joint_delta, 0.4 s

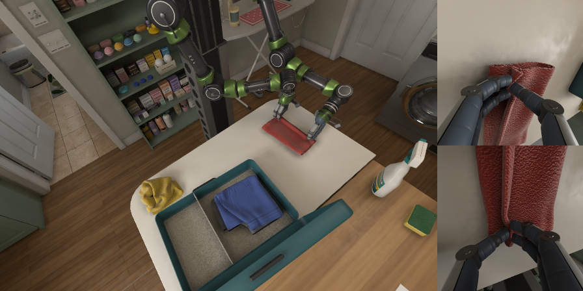R joints -48 12 87 15 -88 135, 378 104 37, -1 -37 -93, 9 -92 37, 0, tips 0 -9 145, 12 7 148, -12 7 148. L joints 7 19 64 70 -92 84, 578 111 36, 0 -50 -87, 8 -86 50, 0, tips 0 8 145, 12 -5 146, -12 -5 146. Torso joints 733. Base. Camera 872 -543 895, -53 27 -81, 60 79 -13

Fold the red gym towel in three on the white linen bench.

R500500500500500500505t500489498i500513498m500513498 L500500500500501500506t500513498i500485499m500484500 B500500500
